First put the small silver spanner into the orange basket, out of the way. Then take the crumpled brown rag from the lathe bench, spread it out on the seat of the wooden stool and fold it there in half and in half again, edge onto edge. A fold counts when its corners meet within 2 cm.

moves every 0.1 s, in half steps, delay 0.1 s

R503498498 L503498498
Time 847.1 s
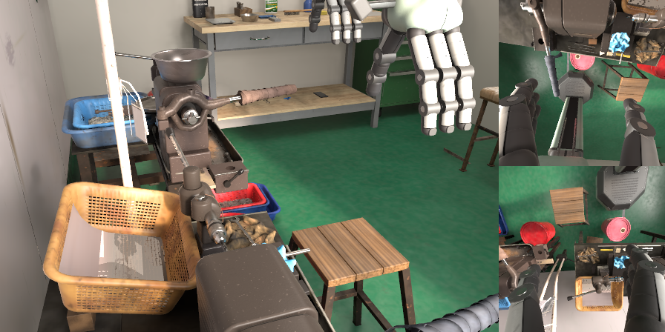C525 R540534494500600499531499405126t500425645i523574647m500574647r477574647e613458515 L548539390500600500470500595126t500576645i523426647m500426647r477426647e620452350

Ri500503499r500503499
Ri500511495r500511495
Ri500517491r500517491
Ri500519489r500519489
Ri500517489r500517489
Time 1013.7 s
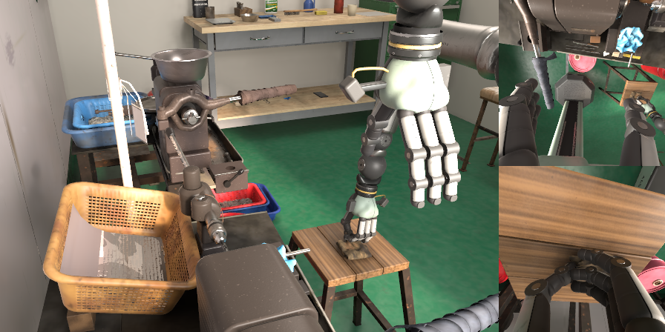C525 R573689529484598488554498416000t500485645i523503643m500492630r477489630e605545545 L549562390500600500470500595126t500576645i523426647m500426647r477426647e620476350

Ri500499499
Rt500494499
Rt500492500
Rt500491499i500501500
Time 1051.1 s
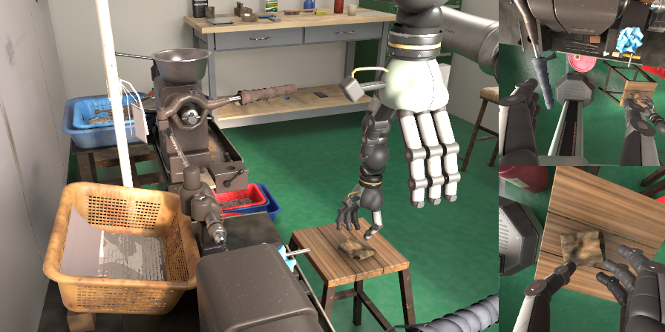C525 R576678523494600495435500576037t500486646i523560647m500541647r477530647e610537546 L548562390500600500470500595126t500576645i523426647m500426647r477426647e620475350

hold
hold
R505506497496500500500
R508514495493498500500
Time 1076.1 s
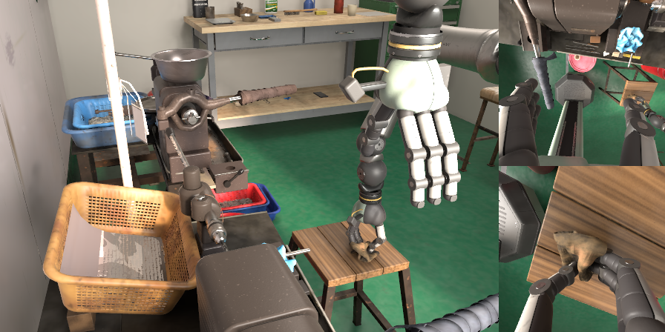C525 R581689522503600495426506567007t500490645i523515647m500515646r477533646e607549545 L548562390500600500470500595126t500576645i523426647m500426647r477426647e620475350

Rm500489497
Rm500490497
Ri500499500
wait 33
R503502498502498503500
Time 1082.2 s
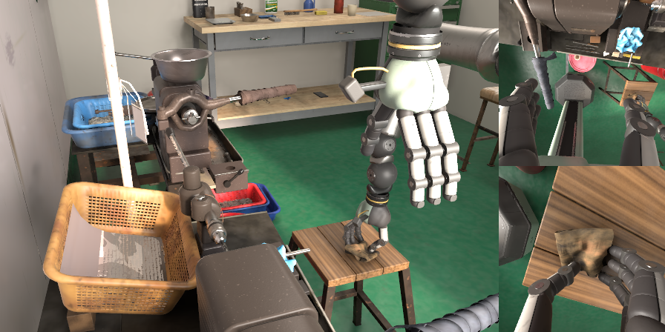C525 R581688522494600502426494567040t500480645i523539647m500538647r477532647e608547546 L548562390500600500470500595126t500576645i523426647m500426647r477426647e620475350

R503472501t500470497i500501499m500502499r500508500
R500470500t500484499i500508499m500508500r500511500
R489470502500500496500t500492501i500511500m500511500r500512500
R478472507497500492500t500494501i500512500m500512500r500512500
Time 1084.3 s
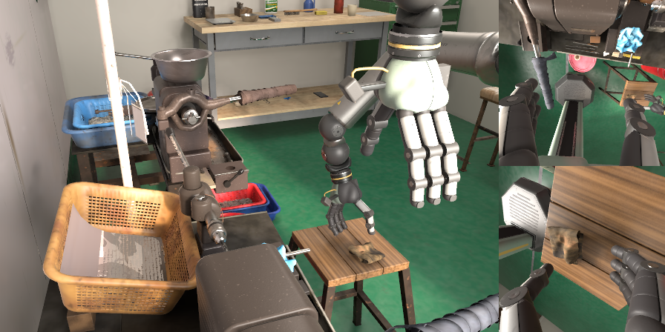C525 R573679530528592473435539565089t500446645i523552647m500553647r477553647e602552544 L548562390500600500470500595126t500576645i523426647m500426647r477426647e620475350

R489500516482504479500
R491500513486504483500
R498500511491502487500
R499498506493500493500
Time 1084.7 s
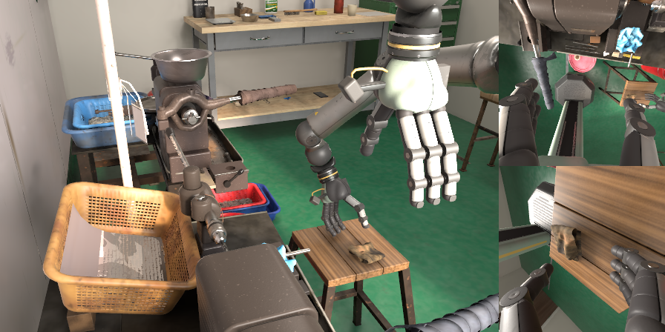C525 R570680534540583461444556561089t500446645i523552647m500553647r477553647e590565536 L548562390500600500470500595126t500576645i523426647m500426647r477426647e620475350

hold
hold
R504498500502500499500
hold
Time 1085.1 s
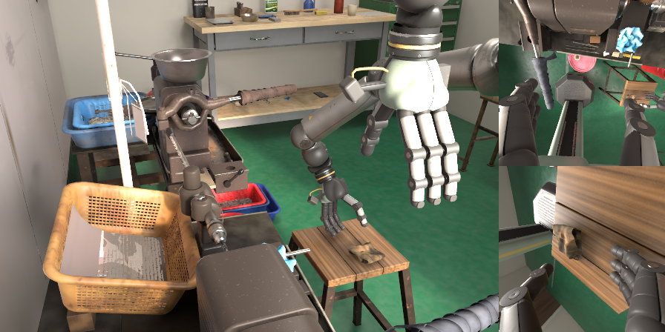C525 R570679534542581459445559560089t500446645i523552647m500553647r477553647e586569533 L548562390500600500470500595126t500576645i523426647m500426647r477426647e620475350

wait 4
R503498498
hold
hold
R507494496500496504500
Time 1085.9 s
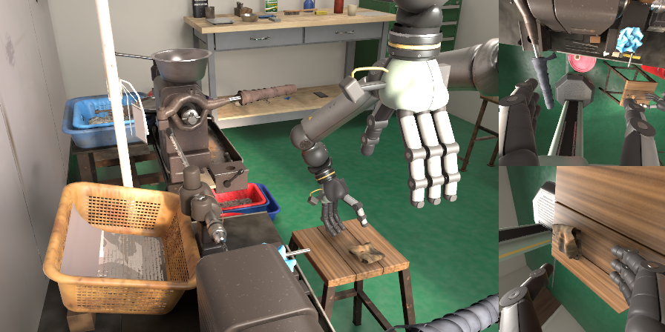C525 R570680534542581459446559560089t500446645i523552647m500553647r477553647e586569533 L548562390500600500470500595126t500576645i523426647m500426647r477426647e620475350

R510492494502490511500
R513488491505482518500
R515484486509474525500
R516482485510470531500
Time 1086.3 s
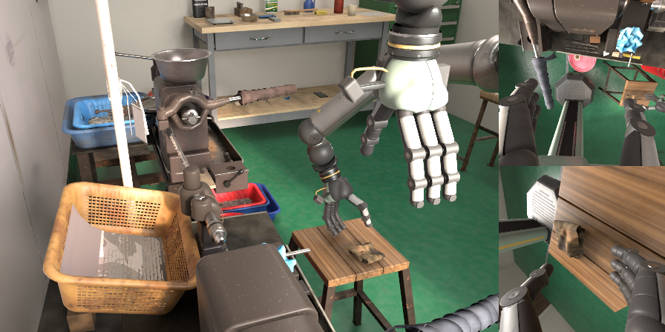C525 R572678533538586466434551555089t500446645i523552647m500553647r477553647e592563538 L548562390500600500470500595126t500576645i523426647m500426647r477426647e620475350

R518482484510466534500
R517486482507462533500
R517490482508462531500
R517496486507460529500
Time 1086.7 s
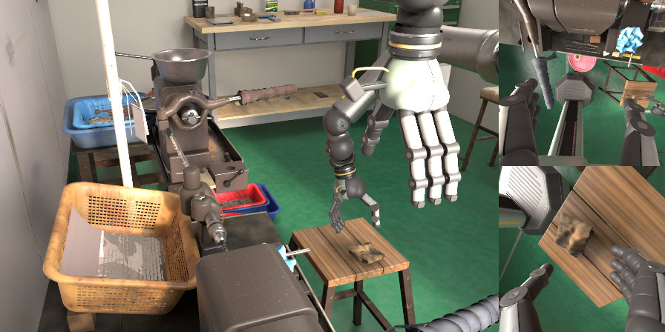C525 R575676530523595480412529537089t500446645i523552647m500553647r477553647e605549545 L549562390500600500470500595126t500576645i523426647m500426647r477426647e620475350

R516500488506458525500
R515504490507458522500
R515508490507456522500e517488504
R513510491507456522500e517492504
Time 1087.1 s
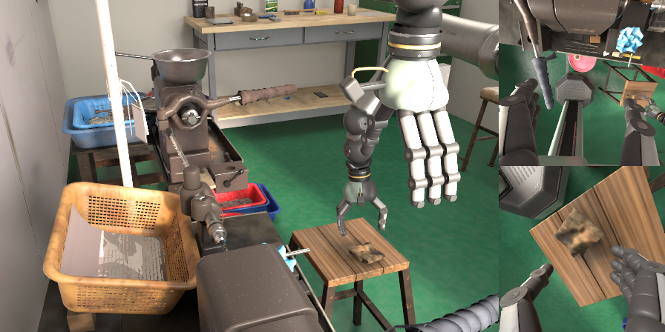C525 R578677528508599492400508503089t500446645i523552647m500553647r477553647e612541547 L548562390500600500470500595126t500576645i523426647m500426647r477426647e620475350

R511508491507456522500
R512508492506460520500
R513506494504466517500
R508504495503476512500
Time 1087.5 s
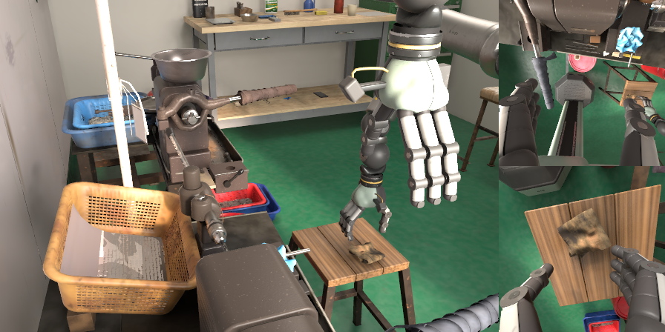C525 R580679526496600496403495476089t500446645i523552647m500553647r477553647e614540547 L548562390500600500470500595126t500576645i523426647m500426647r477426647e620476350

R506502498503484508500
R503500498
hold
hold
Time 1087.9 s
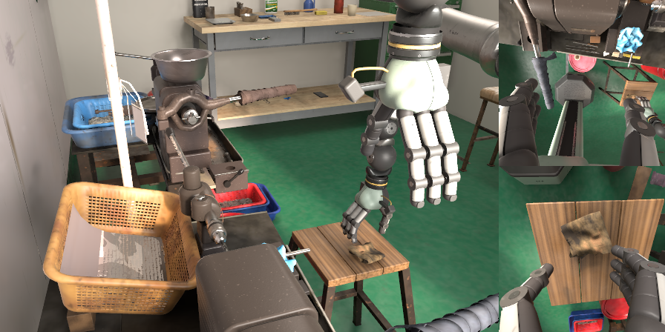C525 R580679526492600497406491466089t500446645i523552647m500553647r477553647e615539547 L548562390500600500470500595126t500576645i523426647m500426647r477426647e620476350

hold
hold
hold
R500500500
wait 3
Rt500522500i500507500m500484500r500507500
Rm500485500
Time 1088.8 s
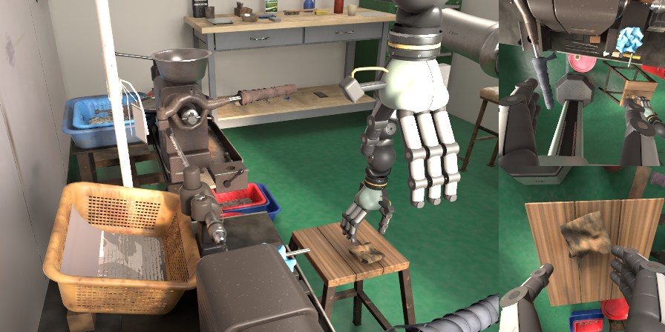C525 R580680526492600497406491466089t500446645i523552647m500553647r477553647e614539547 L548562390500600500470500595126t500576645i523426647m500426647r477426647e620476350

Rt500519500m500489502r500507500
Ri500505500m500491502r500506500
Ri500505500m500492502r500505500
Ri500505500m500489501r500505500
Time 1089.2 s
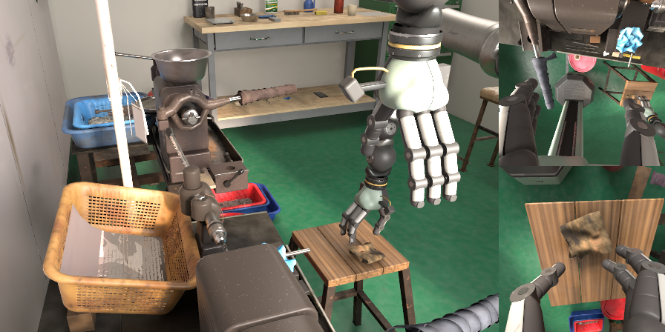C525 R580680526492600497406491466054t500466645i523560647m500538649r477561647e614539547 L548562390500600500470500595126t500576645i523426647m500426647r477426647e620476350

Ri500505500m500489500r500505500
Ri500505500m500488500r500505500
Ri500505500m500488499r500504500
Rm500488499
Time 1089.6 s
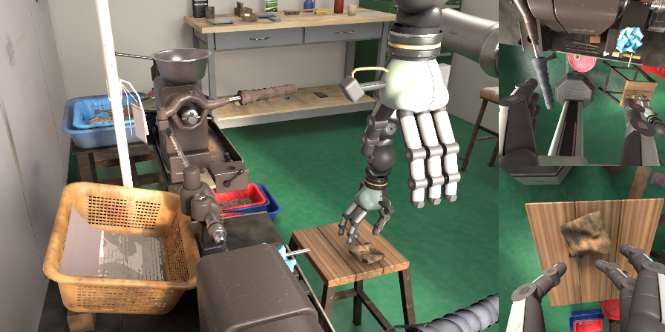C525 R580680526492600497406491466040t500467645i523567647m500525649r477568647e614539547 L548562390500600500470500595126t500576645i523426647m500426647r477426647e620476350

Rm500488498
Rm500489498
Rm500494498
Rm500495499
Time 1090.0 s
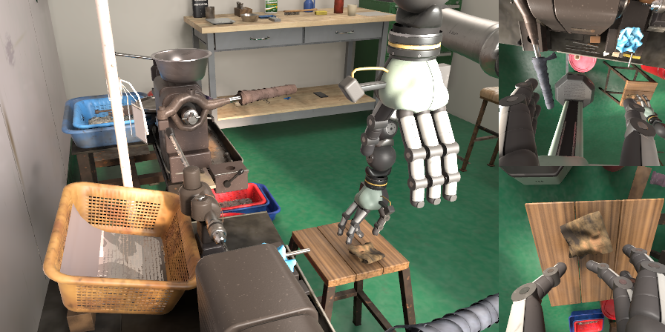C525 R580680526492600497406491466028t500467645i523569647m500513648r477569647e614539547 L548562390500600500470500595126t500576645i523426647m500426647r477426647e620476350

hold
hold
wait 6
R502506499500498500500
R502518499500496500500
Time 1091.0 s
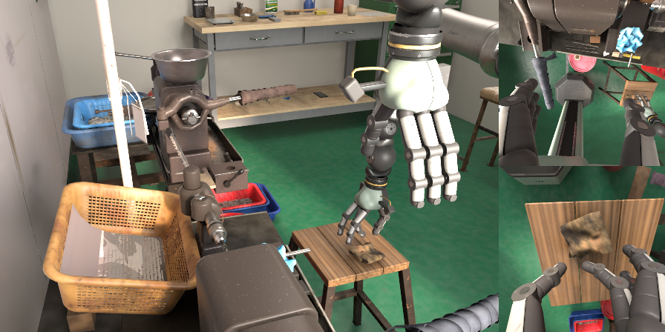C525 R580680526492600497406491466023t500467645i523569647m500508647r477569647e614539547 L548562390500600500470500595126t500576645i523426647m500426647r477426647e620476350

R502526499500494500500
R501528502500494500500
R503526501500496500500
R502518499501496502500
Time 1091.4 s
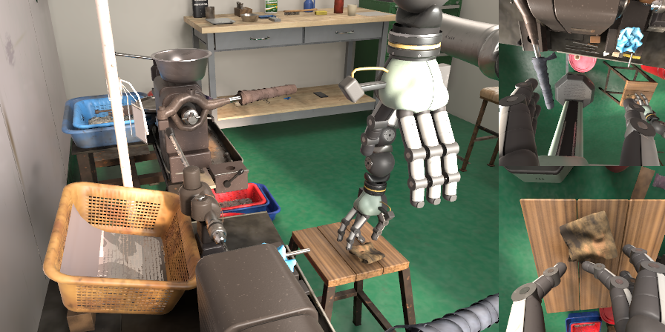C525 R580686526492600496408491462023t500467645i523569647m500508647r477569647e610544546 L548562390500600500470500595126t500576645i523426647m500426647r477426647e620476350

R502508499
hold
hold
hold
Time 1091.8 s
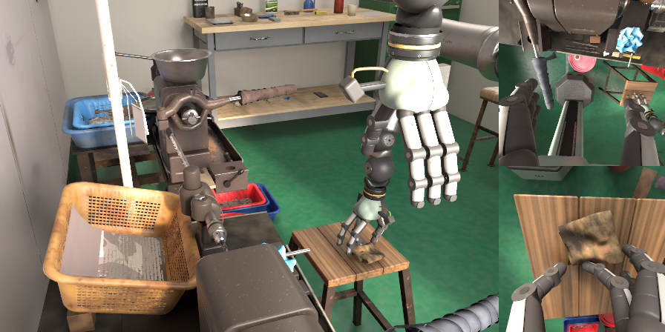C525 R580688526492600497408491461023t500467645i523569647m500508647r477569647e610545546 L548562390500600500470500595126t500576645i523426647m500426647r477426647e620475350

hold
R502500499
R502502499
R502504499
hold
R502502499502500499500
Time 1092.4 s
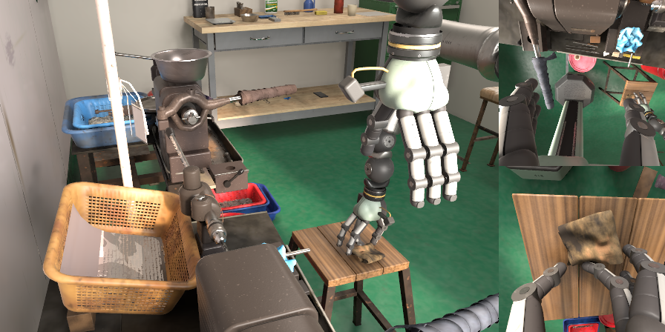C525 R580689526492600497408491461023t500467645i523569647m500508647r477569647e609546546 L548562390500600500470500595126t500576645i523426647m500426647r477426647e620475350

R502504499
R502498499
hold
hold
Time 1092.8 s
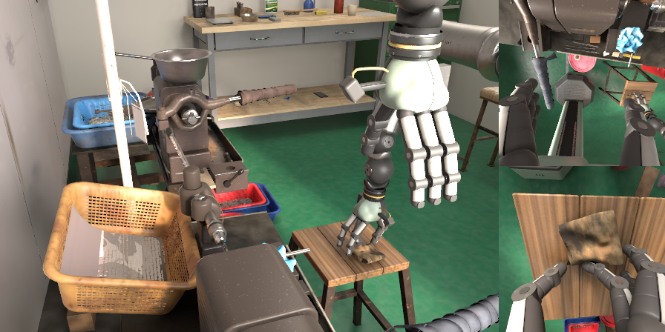C525 R580689526493600497408492461023t500467645i523569647m500508647r477569647e609546546 L548562390500600500470500595126t500576645i523426647m500426647r477426647e620475350

hold
hold
hold
R501500497
R502502499
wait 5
Ri500509497r500509497
hold
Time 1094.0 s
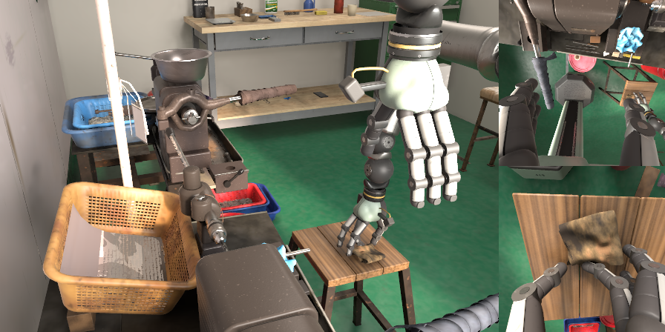C525 R580689526493600497408492461022t500468645i523569647m500508647r477569647e609546546 L548562390500600500470500595126t500576645i523426647m500426647r477426647e620476350

Ri500508497r500509497
Ri500506498r500507498
Ri500505499r500506498
Ri500504499r500505498
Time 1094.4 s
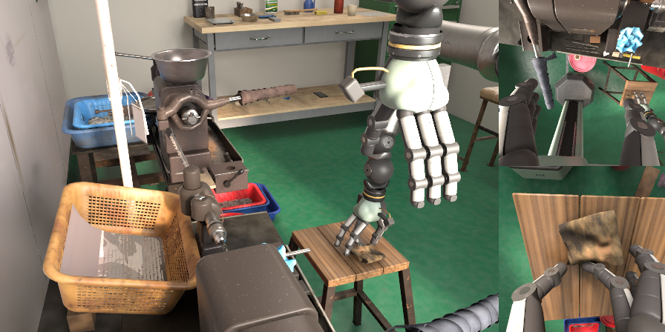C525 R580689526493600497408492461022t500468645i523579643m500508647r477581643e609546546 L548562390500600500470500595126t500576645i523426647m500426647r477426647e620476350

Ri500504499
hold
Ri500502499
Rt500499500
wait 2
R499502498501500497500
R499502498501500494500t500498501
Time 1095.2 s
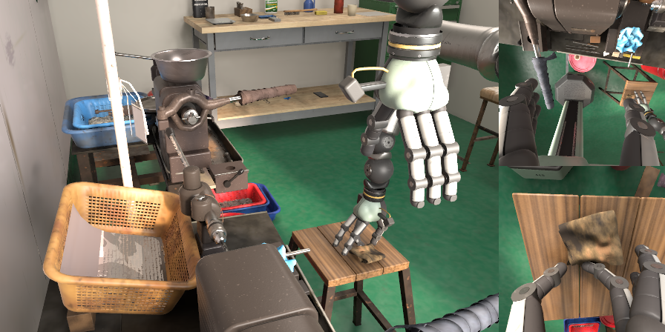C525 R580689526493600498408493461022t500468645i523585642m500508647r477584642e609547546 L548562390500600500470500595126t500576645i523426647m500426647r477426647e620476350

R499502498501500494500
R499502498501500494500
hold
Rt500499501
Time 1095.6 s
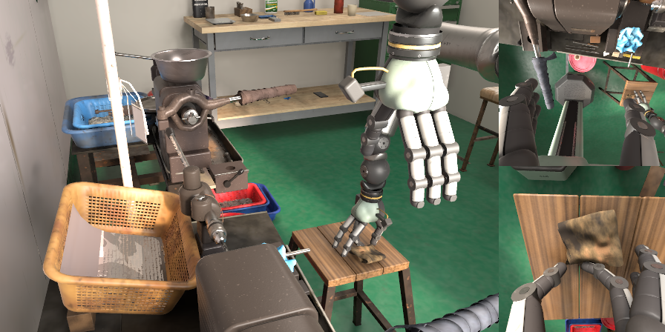C525 R580689526498600498408497461022t500467645i523585642m500507646r477584642e607548546 L548562390500600500470500595126t500576645i523426647m500426647r477426647e620476350

hold
Rt500500501
Rt500501500
Rt500500499
Rt500500499
Rt500500498
Rt500502499
R503500501t500514500
Rt500512501
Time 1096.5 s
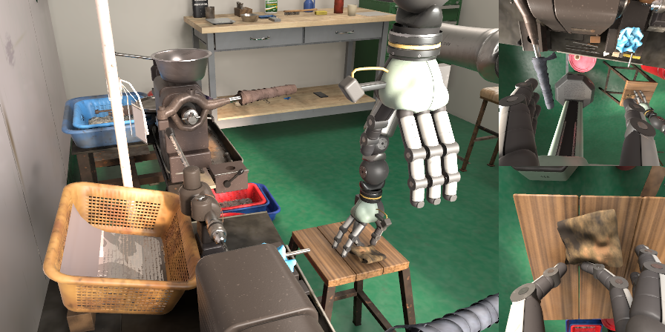C525 R580690526498600498408497461021t500468644i523585642m500507646r477584642e607548546 L548562390500600500470500595126t500576645i523426647m500426647r477426647e620476350

Rt500509501
Rt500507501
Rt500507500
Rt500507500
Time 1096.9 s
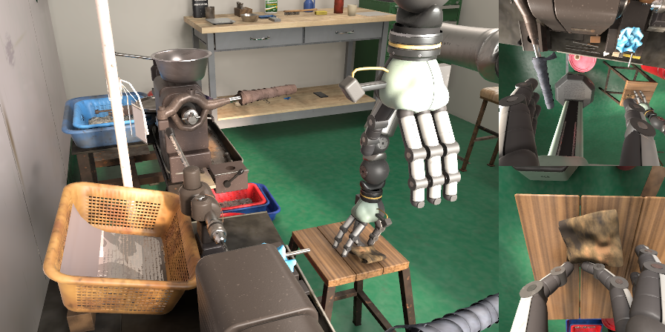C525 R580689526498600498408497461010t500480645i523585642m500507646r477584642e608548546 L549562390500600500470500595126t500576645i523426647m500426647r477426647e620475350

hold
Rt500502499
Rt500497499
Rt500493499
Rt500491499
